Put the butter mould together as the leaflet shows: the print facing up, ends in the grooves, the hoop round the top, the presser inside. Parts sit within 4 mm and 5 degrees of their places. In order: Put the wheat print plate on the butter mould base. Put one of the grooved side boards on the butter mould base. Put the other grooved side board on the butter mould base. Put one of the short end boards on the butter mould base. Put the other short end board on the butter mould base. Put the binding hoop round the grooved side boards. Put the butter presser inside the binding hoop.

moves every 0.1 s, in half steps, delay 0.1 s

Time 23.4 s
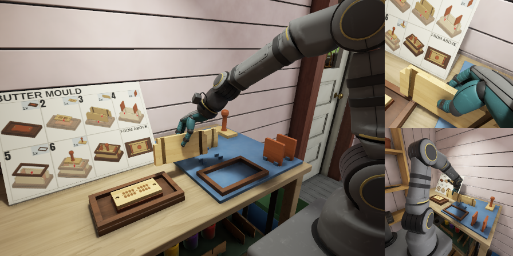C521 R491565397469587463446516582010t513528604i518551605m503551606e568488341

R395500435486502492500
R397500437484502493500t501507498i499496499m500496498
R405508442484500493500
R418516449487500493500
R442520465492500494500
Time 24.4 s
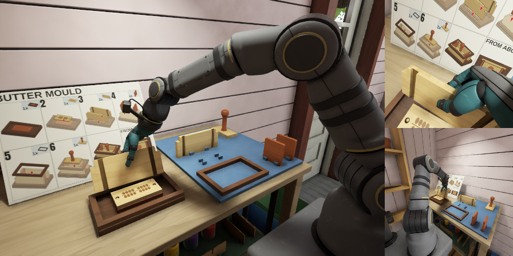C521 R458570376478583449448534578010t513528604i517551605m503550605e546497340

hold
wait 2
R501496504
Rt500507499
hold
R503498503
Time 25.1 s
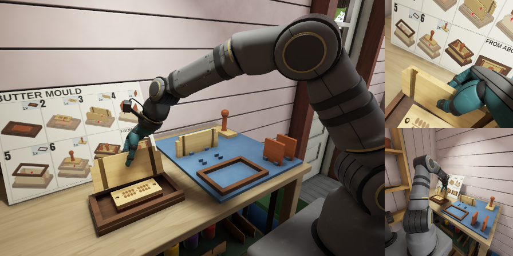C521 R458570376478583449448534578010t513528605i517551605m503550605e547497340

hold
hold
R503498503499494501500
R504498504497486503500
R504502504
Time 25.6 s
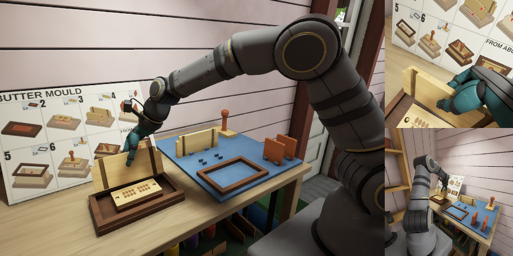C521 R458570377478583448446534577010t513528605i517551605m503550605e547497340

R503508503
R501512499
R501512499
R501508499t499507498
R503504497501500499500
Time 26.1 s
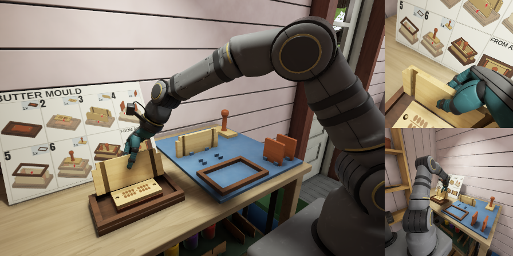C521 R459572376480582447443535575010t513528605i517551605m503550605e546498342

R503502497503500497500
R500502497504500496500
R497502497
R496502496499500499500
R500502500497500503500
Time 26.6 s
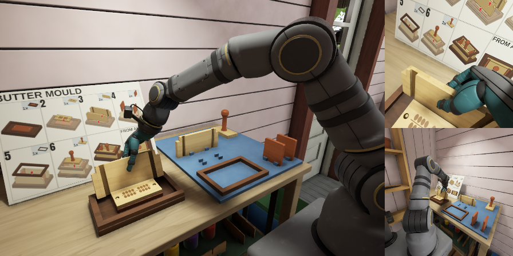C521 R458573375482584448444534575010t512528605i517551605m503550605e546498341

R503504503496500507500
R503502508499500507500
R500500508501500507500
R503494503513500510500
R508494494523500514500
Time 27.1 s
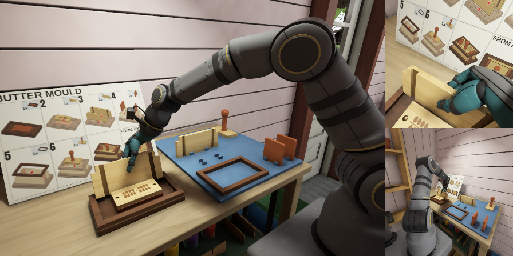C521 R458574376478582448442532575010t513528605i517551605m503550605e546498342

R513498487528500517500
R513504484528500517500
R513508482527500518500
R514510480527500518500
R513508487520500511500
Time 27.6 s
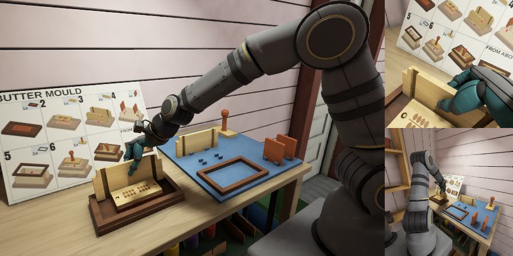C521 R460575373466588466440507579010t513528605i517551605m503550605e553493338

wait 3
Rt500505498i500497499m501498499
Rt500502500i500499500m500499500
Rt500499500i500501500m500501500
Rt500499500i500502500
Rt500498500i500502500m500502500
Rt500498500i500503500m500503500
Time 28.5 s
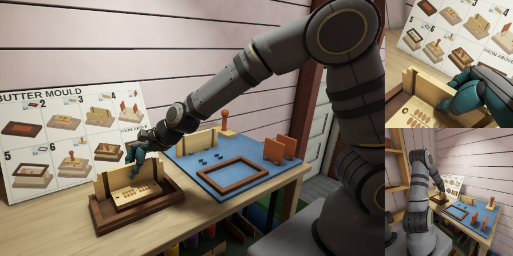C521 R461575372463589472439500580013t513526605i517552605m503551605e555492338

Rt500494500i500505500m500506500
hold
Rt500497499
hold
hold
hold
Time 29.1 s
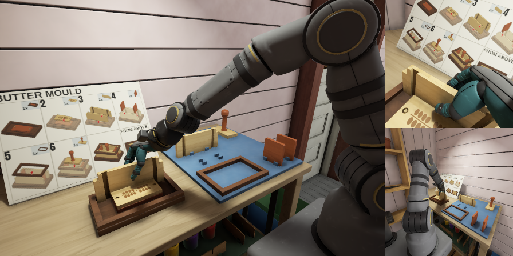C521 R461575372463589472439500580024t513521604i517558605m503557605e555492338

hold
R501488501
R501476501
R503454503
R504438507501500499500
R516434521504500496500
R531442540508502489500t500499500i500501500m500502500
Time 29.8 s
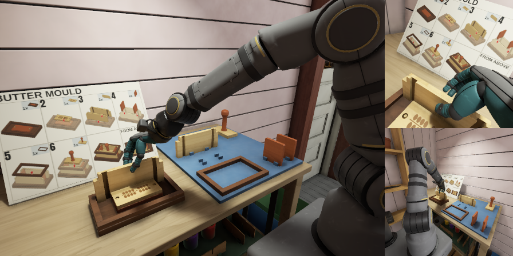C521 R461568373463589472439500580024t513521604i517558605m503558605e558490335

R550462564513502482500
R561478580518502476500
R570492592520504472500
R571496596520504472500
R572500597521504470500
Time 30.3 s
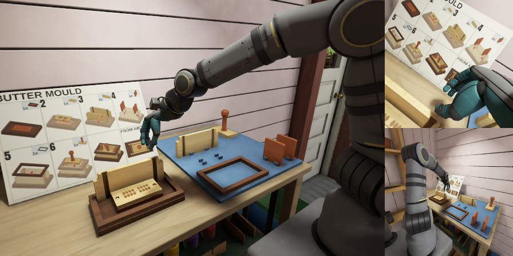C521 R473560387476596483441500580026t512520604i517559605m503559605e562489334

R574500599521504470500e484506504
R574498599521504470500e480508506
R574498596521504470500e477508509
R574500596521504470500e476510513
R572502595520504472500e473514516
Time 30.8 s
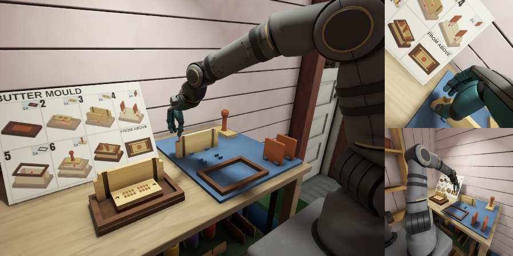C521 R490560410500600500443500582027t512520604i517559605m503559605e559490336

R565510588518502473500
R557518576516502476500
R540522554511502483500
R524518532507502490500
R513510516
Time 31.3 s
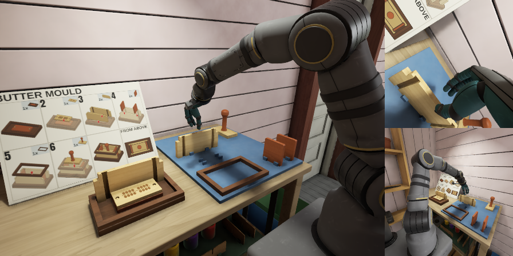C521 R505563429520597513445500583027t512520604i517559605m503559605e553493340

hold
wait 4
R500500500
hold
R500502500
hold
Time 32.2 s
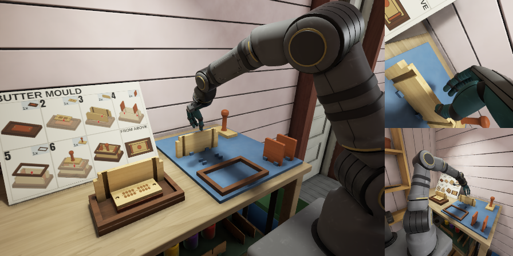C521 R507564431521597514445500584027t512520604i517559605m503559605e552494340

hold
hold
R501508501
R501520501
R501536501
R501544501
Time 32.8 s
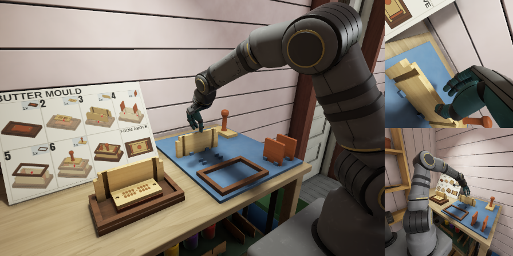C521 R507567431521597514445500584027t512520604i517559605m503559605e551494340

R500546500
R500540500
R503528500
R501516501
R501506501
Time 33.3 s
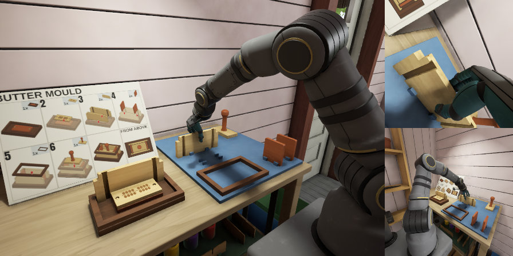C521 R507576431522597514445500584027t512520604i517559605m503559605e548497342

hold
hold
Rt500502500i500497500m500497500
Rt500505500i500495500m500495500
Ri500495500m500495500
Rt500504500i500495500m500495500
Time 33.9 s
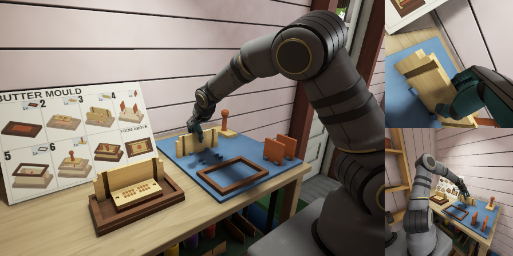C521 R507576431521597514445500584022t513522604i517556605m503557605e548497342

Rt500503500i500495500m500495500
Rt500503500i500495500m500495500
Rt500504500i500494500m500495500
Rt500499500i500499500m500494500
Rt500504499i500497499m500499499
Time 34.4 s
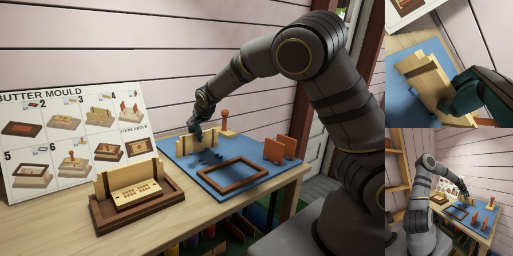C521 R507576431521597514445500584012t513526605i517550606m503550606e548497342

Rt501508498i500496498
hold
Rt501509498i500495498m501497499
Rt500507498
hold
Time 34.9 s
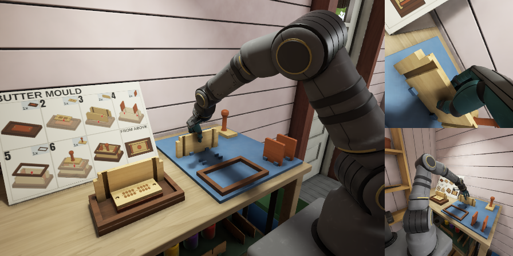C521 R507576431521597514445500584010t513527604i518549605m503550605e548497342

Rm500497499
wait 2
R501490501
R500476500
R500450497500496500500
R499428493499490499500
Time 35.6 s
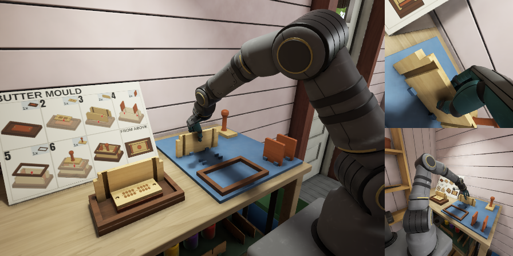C521 R507575431522597514445500584010t513526604i518549605m504549606e548496342

R494410483499480499500
R490406476497472497500
R487416468497464497500
R487436465496458496500
R486462463496456496500
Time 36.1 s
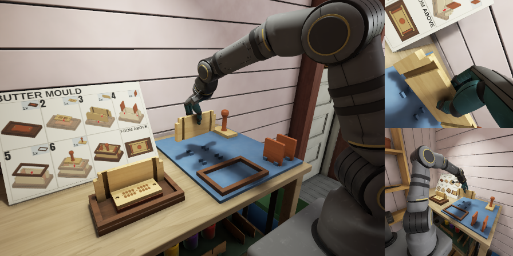C521 R505556426520596517432502573010t513526604i518549605m504549606e559490340

R486480463497456497500
R484494462497456497500
R486498463497456497500
R484500462496456496500
R486498463497458494500
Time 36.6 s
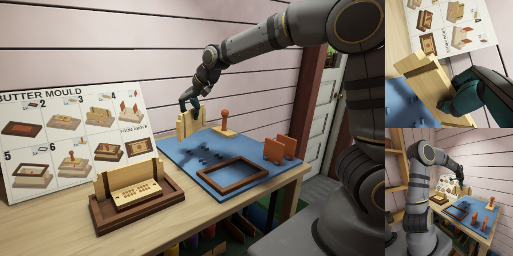C521 R501551418516596521410505544010t513526604i518549605m504549606e567488340

R486498463497458494500t501508498
R487498462499456496500
R487500462499456496500
R486500463499456496500
R484500462499456496500
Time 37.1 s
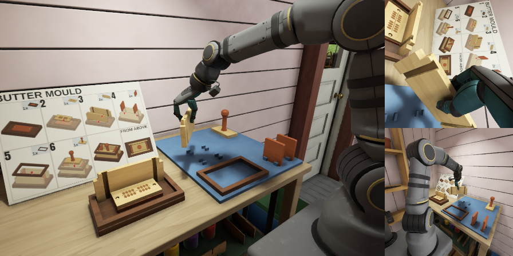C521 R497551409512596525401510510010t513526604i518549605m504549606e569487340

R484498462499456496500
R487498462500456494500
R487498462500456494500
R486500463501456496500
R486500463501458496500
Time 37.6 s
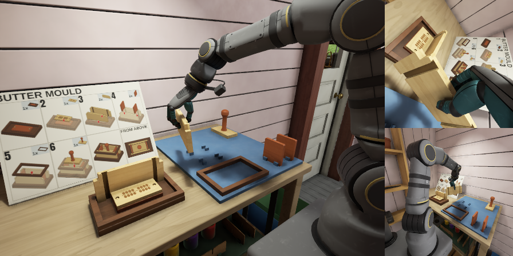C521 R494551399507596529404514475010t513526604i518549605m504549606e568488340

R486498463501458496500
R487498462501458496500
R486500463501456496500
R486500463501456496500
R486500463503456497500
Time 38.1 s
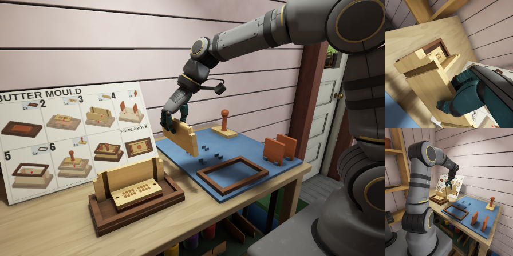C521 R490551390499595531419518444010t513526604i518549605m504549606e566488341

R487498462503456497500
R487498462503456497500
R487498465503458497500
R486498463503458497500
R487500465503456497500e479506496
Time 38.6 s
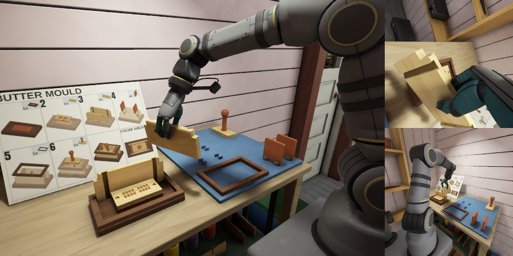C521 R486551381490594532445522419010t513526604i518549605m504549606e563489341

R486500463504456499500
R486500463504456499500
R487498465504458499500
R489498463504456499500
R487498465504456499500
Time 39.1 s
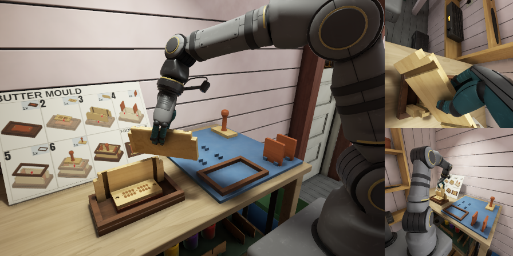C521 R482551372481593530477525406010t513526604i518549605m504549606e559490341

R486500463506456500500
R486498463504458501500
R489500463504458501500
R487510465504456501500
R487524465506456500500
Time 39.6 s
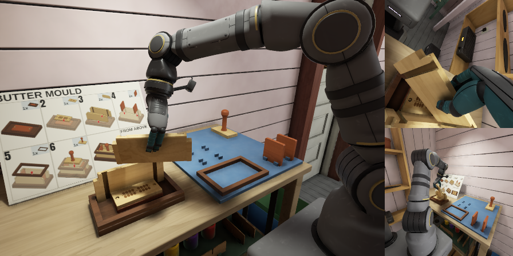C521 R479551363471592525511529405010t513526604i518549605m504549606e556492340

R487544465504456501500
R487562465504458501500
R489570469504462501500
R490566473503466503500
R494548483501476501500
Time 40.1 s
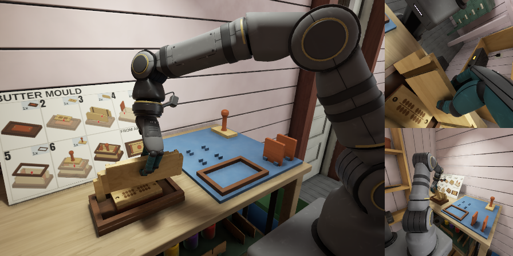C521 R475562354463591517542533416010t513526604i518549605m504549606e550495340

R499528490501486501500
R501512496
R501502499500498500500
hold
hold
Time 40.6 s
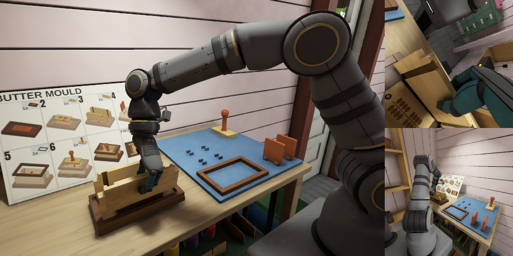C521 R474569351460591513552534421010t513526604i518549605m504549606e548496340

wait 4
R503498503
hold
hold
hold
R503504500501498504500
R504508499503498508500
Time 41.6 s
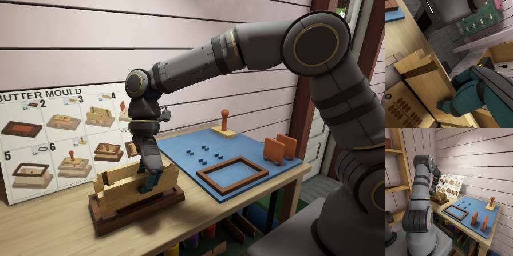C521 R474569352461591513552534421010t513526604i518549605m504549606e548496340

R504512499
R504512501
R501508504
R501504507500500503500
R501502507499500504500
